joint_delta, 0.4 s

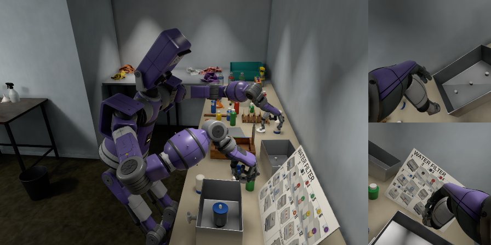R joints 97 53 -55 107 64 -80 32, 560 -201 235, 0 0 -100, 97 25 0, 22, tips 15 28 124, 24 64 125, 6 65 125, -10 43 55. L joints 93 56 -57 96 49 -83 53, 598 327 192, 0 0 -100, -93 -36 0, 64, tips 15 -7 124, 24 -86 125, 6 -86 125, -10 -41 66. Torso joints 434. Base. Camera 690 -962 818, -38 82 -43, 92 40 -4

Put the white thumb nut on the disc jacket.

R489519505515505508499485t501516496i498490497m500494498r500500500 L500500500500500500500501t500500500i500500500m500500500r500500500 B500500500
